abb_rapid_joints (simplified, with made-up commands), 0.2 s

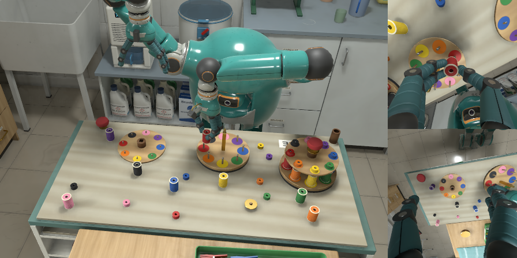R joints 31 143 33 96 -33 106 129, 350 -266 293, 0 0 -100, 0 100 0, 126, tips 0 -75 146, 12 74 147, -12 74 147. L joints 151 40 -92 97 -56 82 -38, 413 -50 106, 0 0 -100, -53 -85 0, 18, tips 0 17 144, 12 -18 146, -12 -17 146. Torso joints 358. Base. Camera 1330 90 920, -74 -15 -65, -20 98 1
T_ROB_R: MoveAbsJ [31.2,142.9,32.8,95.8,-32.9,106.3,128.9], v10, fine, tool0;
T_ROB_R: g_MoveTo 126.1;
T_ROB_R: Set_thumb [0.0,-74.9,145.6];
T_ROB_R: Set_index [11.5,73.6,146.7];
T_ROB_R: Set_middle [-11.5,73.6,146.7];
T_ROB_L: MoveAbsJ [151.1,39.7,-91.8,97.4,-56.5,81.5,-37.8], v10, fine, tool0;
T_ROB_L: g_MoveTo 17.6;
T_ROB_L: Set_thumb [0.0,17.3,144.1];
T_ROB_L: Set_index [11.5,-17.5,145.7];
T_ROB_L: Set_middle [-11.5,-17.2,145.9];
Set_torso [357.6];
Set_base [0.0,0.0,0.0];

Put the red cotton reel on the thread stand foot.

T_ROB_L: MoveAbsJ [151.0,38.8,-91.5,97.5,-56.5,81.1,-37.4], v50, fine, tool0;
T_ROB_L: g_MoveTo 2.8;
T_ROB_L: Set_thumb [0.0,2.4,138.1];
T_ROB_L: Set_index [11.5,-4.8,141.4];
T_ROB_L: Set_middle [-11.5,-4.5,141.5];
Set_base [-0.1,0.1,0.0];
